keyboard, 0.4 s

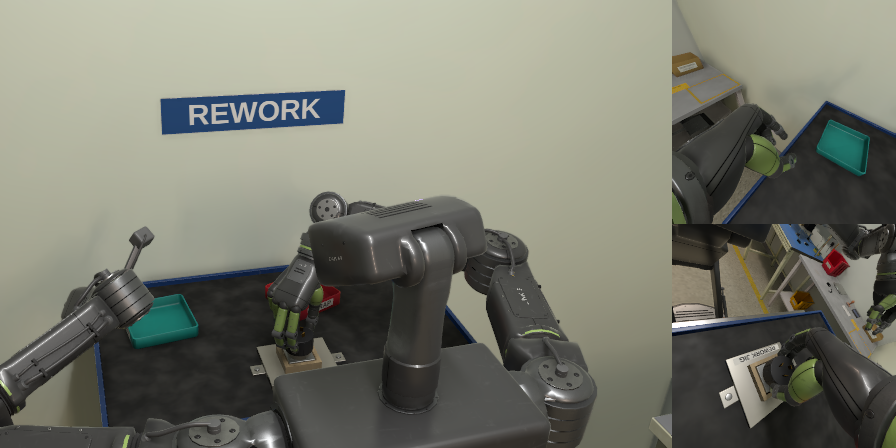R -18 805 1139, 1 100 0, -55 1 -83, 41, tips 14 18 124, 24 74 125, 7 75 125, -10 40 60, -21 40 54. L -321 735 1059, 16 79 59, 96 0 -26, 14, tips 15 -27 124, 15 -68 125, 6 -44 74, -10 -40 66, -21 -39 59. Base. Camera 867, 3 45 89, 100 -6 0

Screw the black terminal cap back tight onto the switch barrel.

R> d1 f1 e43 x15 ring 0 0 -1 little -1 1 -3
